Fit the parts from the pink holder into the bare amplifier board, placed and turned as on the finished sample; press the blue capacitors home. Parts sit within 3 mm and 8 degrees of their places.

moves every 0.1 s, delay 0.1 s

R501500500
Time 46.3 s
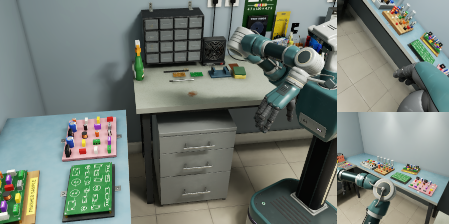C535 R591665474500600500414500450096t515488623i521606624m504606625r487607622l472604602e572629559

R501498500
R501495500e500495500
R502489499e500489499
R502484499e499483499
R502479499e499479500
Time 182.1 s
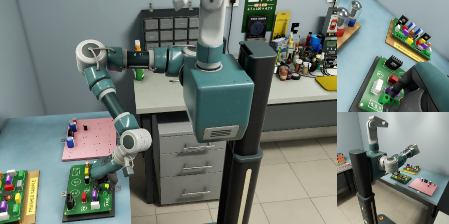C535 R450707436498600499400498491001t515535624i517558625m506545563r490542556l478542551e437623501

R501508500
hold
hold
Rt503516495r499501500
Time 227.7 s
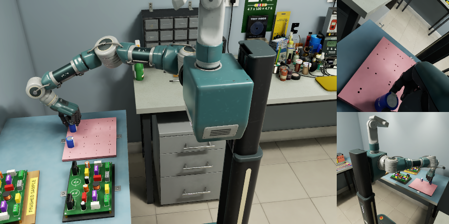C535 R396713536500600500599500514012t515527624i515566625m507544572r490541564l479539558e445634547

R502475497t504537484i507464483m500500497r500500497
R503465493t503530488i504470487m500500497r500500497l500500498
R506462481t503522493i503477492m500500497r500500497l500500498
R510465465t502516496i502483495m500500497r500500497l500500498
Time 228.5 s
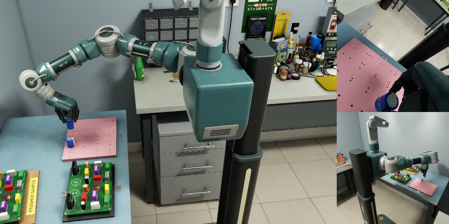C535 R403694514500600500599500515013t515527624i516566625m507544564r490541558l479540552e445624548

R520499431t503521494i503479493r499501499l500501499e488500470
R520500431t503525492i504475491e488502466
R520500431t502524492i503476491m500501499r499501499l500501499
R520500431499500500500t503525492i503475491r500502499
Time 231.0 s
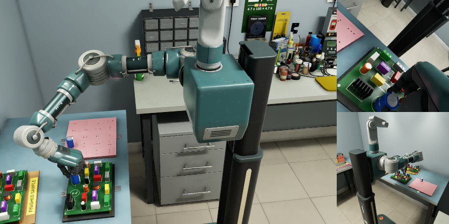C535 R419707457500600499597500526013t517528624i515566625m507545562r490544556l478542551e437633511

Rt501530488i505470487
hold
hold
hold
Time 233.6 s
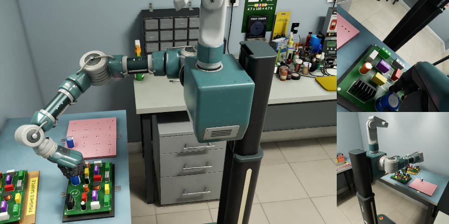C535 R419709458501600498599500517012t515528624i515566625m507545562r490544556l478542551e437635513

hold
R501509500
R501505500
R501504499
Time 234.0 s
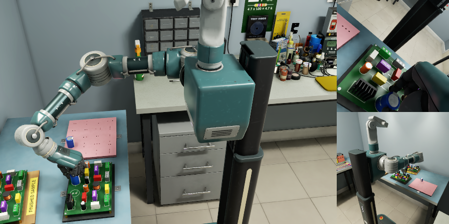C535 R419709458501600498599500517012t515528623i515566625m507545562r490544556l478542551e437635513

R502503499500500500500
R502502499
hold
hold
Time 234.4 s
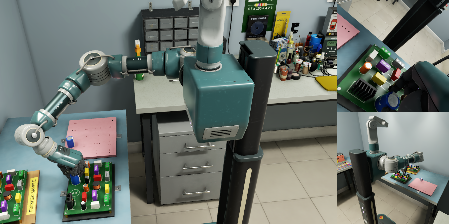C535 R419709458501600497599499517012t516528624i515566625m507545562r490544556l478542551e437635514

R501500499
R501497499
hold
R501497499t503533486i506467485
Rt504535485i507466484
Rt504536484i507464483
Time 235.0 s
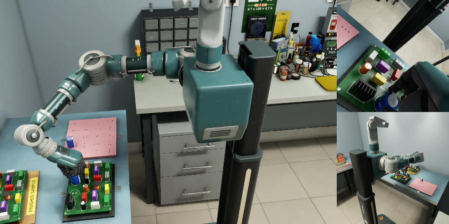C535 R419709458501600497599499517012t516528624i515566625m507545562r490544556l478542551e437634514

hold
hold
R502499499
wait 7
Rt502527491i505474490
Rt500508498i501492498
Rt500499500i499500500
R501500500t499499500i498501500
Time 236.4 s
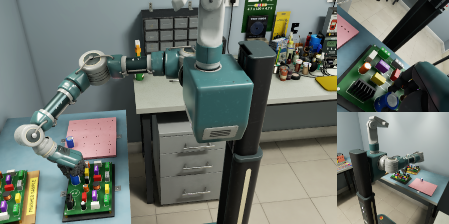C535 R419709457501600497599499517014t516527624i517566625m507545562r490544556l478542551e437634514

R501500500t499499500i499502500
Rt500499500i500502500
Rt500495500i500504500m500499502r500499502l500499501
Ri500504500m500499506r500498504l500498504
Rt500497500i500502500r500498507l501497504
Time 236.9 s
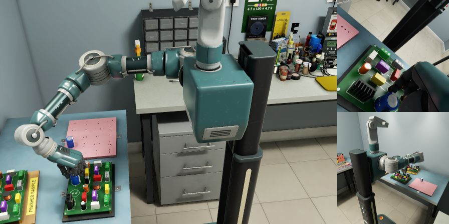C535 R419709458501600497599499517020t516523624i515571625m507545563r490543557l478541551e437634514

Rm500500506r500499504l501499505
R501498500t499501500m499500506
R501492499r500500502l500500502
R500485500t500499500i500501500m500499504l500500502
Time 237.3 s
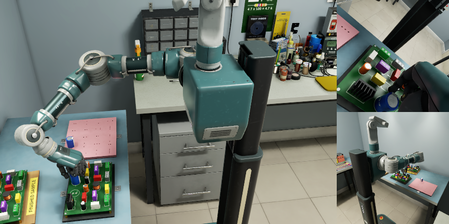C535 R419708458501600497599499517022t515521624i515572625m506544571r490541562l479540557e437634514

R499482504t500499500m500500502r500500502
R496484513m500500501r500500502l500500502
R490490531
R484496551501501500500l501500501
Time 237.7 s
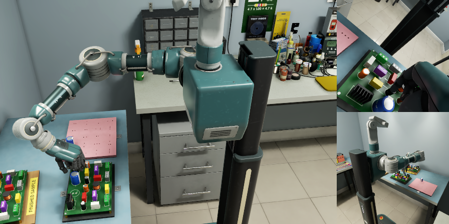C535 R418702461501600497599500517023t515521624i515573626m506544574r490541564l478539559e437630519

R479500568r500499501
R476500576501501501500
R475499577501501501500r500499501
R478500572
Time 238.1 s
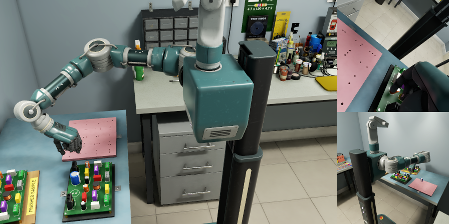C535 R408702489500600498599500515023t515521624i515573626m506544574r490540566l479539559e440629536

R483505557502501500500
R488510539
R494513519e501504499
R498513507e500503496
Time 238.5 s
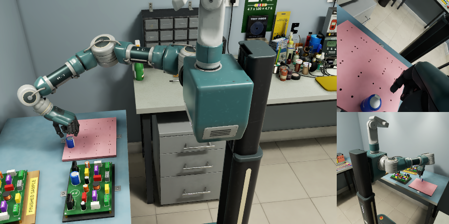C535 R401705510500600499599500514023t515521624i515573626m506544574r490540566l479539559e442631541

Re499504496
R502503499
hold
hold
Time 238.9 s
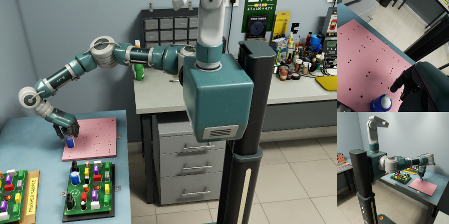C535 R401708510500600499599500514023t515521624i515573626m506544574r490540566l479539559e442632541

R501500499
R501503499
R501507500
R501510500
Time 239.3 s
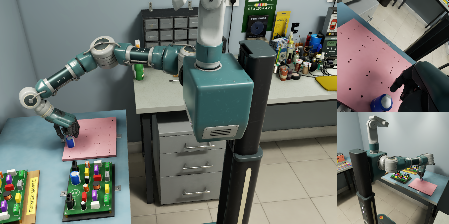C535 R401708510500600500599500514023t515521624i515573626m506544574r490540566l479539559e442632541

R501510500t500502500i500497500
R502507499t500505500i500495500
R502503499i500495500
R502501499t500504500i500495500
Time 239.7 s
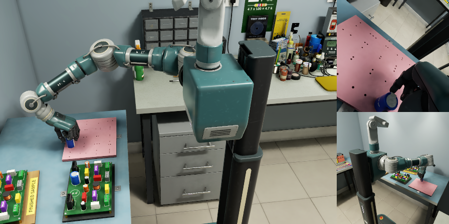C535 R401712511500600500599500514018t515523624i515570626m506544574r490540566l479539559e441634540

Rt500504500i500495500
Rt500499500i500497500
Rt501513497i502486496m500500499r500500499l500500499
Rt502527491i504473489m500500497r500500497l500500497
R501495499t504538483i506464482
R501487499i506466483m500500497r500500497
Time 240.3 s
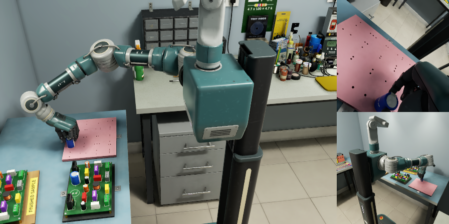C535 R401712511500600500599500514013t515526624i516565625m506544573r490540565l479539558e441634540

R501476497t505538483i507465483m500500497r500500497l501501498
R503466493t504537484m500500497l501501498
R507462481m500500497r500500497l501501498
R511463465m500500497r500500497l500500498
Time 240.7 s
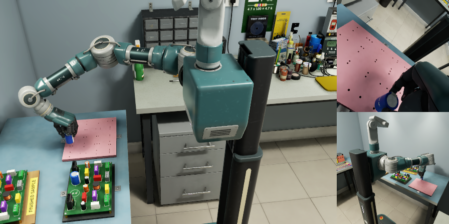C535 R401702509500600500599500514012t515527624i515565625m506544568r490540561l479540555e442628542

R515473448
R519485437m500500497r500501498l500500498e492492473
R521495432
R522499430
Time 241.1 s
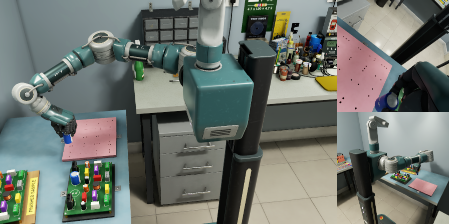C535 R406693492500600500599500515012t515527624i515565625m506544566r491540558l479540553e440625536

R522500430499500500500m500501498r499501499l500501499
R522500430
R521501435
R519505441r500501499l500501499
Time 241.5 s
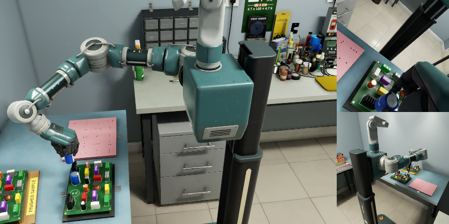C535 R415693464500600500599500515012t515527624i515565625m506545563r490541557l479541552e437626519

R514513456
R509524473
R505527488
R503525497
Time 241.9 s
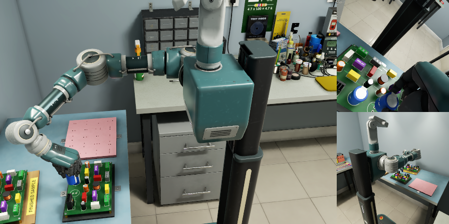C535 R421700445500600500599500515012t515527624i515565625m506545563r490542556l478542551e437632504

R501516499
R501508500
R501501499500500501500
hold
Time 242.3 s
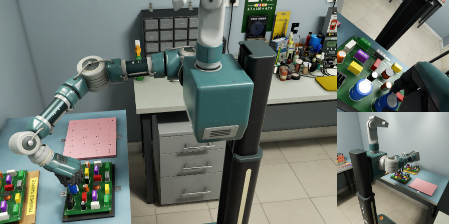C535 R421706445500600499599500515012t515527624i515565625m506545563r490542556l478542551e437635503

R501499500
hold
hold
hold
R501500500
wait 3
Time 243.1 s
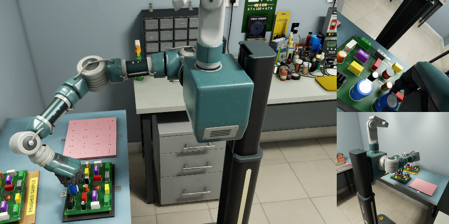C535 R421706445500600499599501515012t515527624i515565625m506545563r490542556l478542551e437634504

R502500499501498500500
R502501499501495500500
R502503498501495500500
R501504499501497501500
R501505499
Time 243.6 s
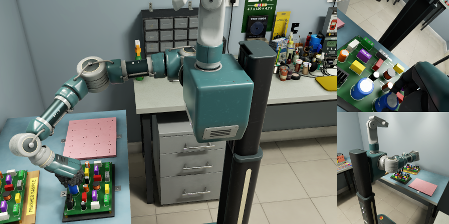C535 R421707445500600500598500520012t515527624i515565625m506545563r490542556l478542551e437635501

R501504500
R501504500
hold
hold
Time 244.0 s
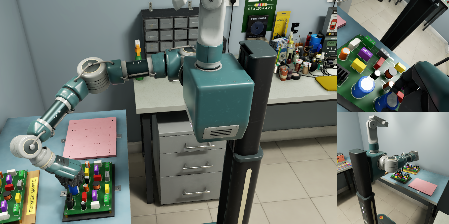C535 R421708445499600501598501520012t515527624i515565625m506545563r490542556l478542551e437635501

R501506500
R501508500
R501511500
R501514500
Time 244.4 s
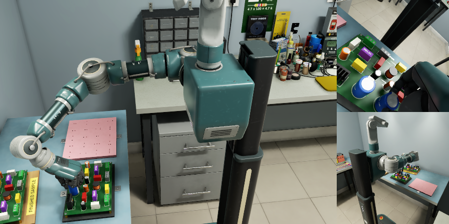C535 R421708445499600501598501520012t515527624i515565625m506545563r490542556l478542551e438636501

R501514501
R501513501
hold
R501512500
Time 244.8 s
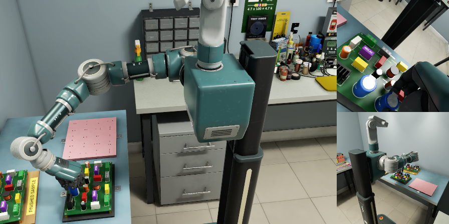C535 R421709445499600500598501520012t515527624i515565625m506545563r490542556l478542551e438636500

R501509500
R501506500
R501504500
R501503500
hold
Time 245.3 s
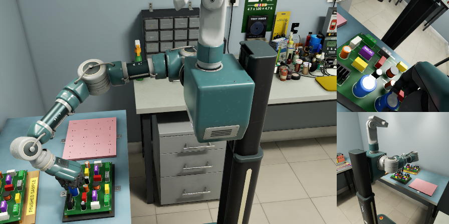C535 R421709445499600501598501520012t515528624i515565625m506545563r490542556l478542551e438636500

R501503500
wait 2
R501500500
R501497500e500495500
R501497500
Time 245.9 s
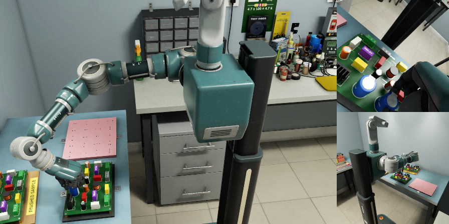C535 R421709445499600501598501520012t515527624i515565625m506545563r490542556l478542551e438636501

hold
hold
R502499500
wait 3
Rt504532487i506469486r500501500
Rt501514496i502486496
Rt500499500i500501500r500499500
Rt500499500i500501500r500499500
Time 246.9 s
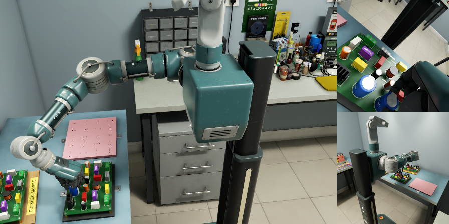C535 R421709445499600501598501520013t515527624i515565625m506545563r490543556l478542551e437635501

Rt500499500i500502500
Rt500499500i500502500
R501500499t500496500i500504500m500500501
Ri500504500m500499505r500498503l500499501
Rt500498500m500498507r500499506l501498505
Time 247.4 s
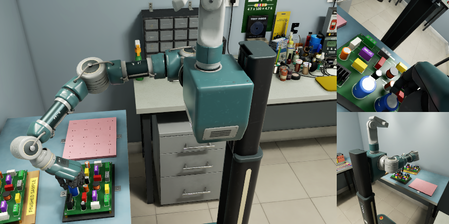C535 R421709445499600501598501520019t515523624i515569625m506545563r490542556l478542551e437635501

Rm500498508r500499505l500498504
R501499500t500501500m500500506r500500503l501498506
R501493500r500500502
R500484500r500500502l501499504
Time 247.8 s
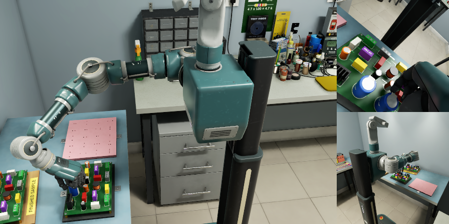C535 R421708445499600501598501520021t515521624i515572625m506543572r490540562l479539557e437634501

R501473498m500500502r500500502l500500502
R502464496t500498500i500502500r500500502
R504459491t500492500i500507500r500500502
R505459486t500488500i500512500
